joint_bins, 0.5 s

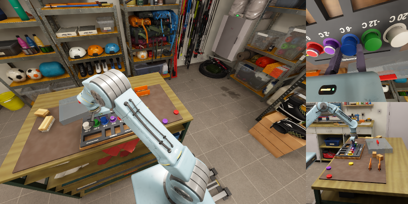R joints -36 45 -3 87 -12 56 17, 542 327 74, 0 0 -100, 0 100 0, 36. Torso joints 582. Base. Camera 16 156 672, 66 -24 -71, -35 -94 0

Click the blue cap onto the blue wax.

128 132 128 127 128 126 129 99 128 128 128 128
